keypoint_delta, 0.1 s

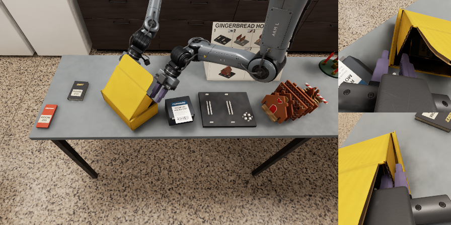R -217 714 666, -53 70 -48, -63 6 78, 6. L -38 691 535, -50 74 -45, -69 -3 72, 24. Base. Camera 1678, 3 83 55, 100 -3 0

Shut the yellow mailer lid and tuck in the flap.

R500501499496499506503499497 L512473468519521517518519515 B500500500
